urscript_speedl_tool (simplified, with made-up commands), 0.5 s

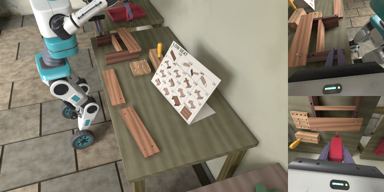R -94 723 1566, 30 95 7, -24 0 97, 42. L -330 896 1593, 26 71 -66, -93 0 -37, 10. Base. Camera 998, 0 70 71, 100 0 0

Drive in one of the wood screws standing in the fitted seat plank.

right: speedl(in_tool([0.104, 0.172, -0.043, 0.00, 0.00, 0.00]), a=5)
right: rq_move(198)
left: speedl(in_tool([0.000, 0.000, 0.000, 0.00, 0.00, 0.00]), a=5)
left: rq_move(235)
set_base([0.000, 0.000, 0.000])
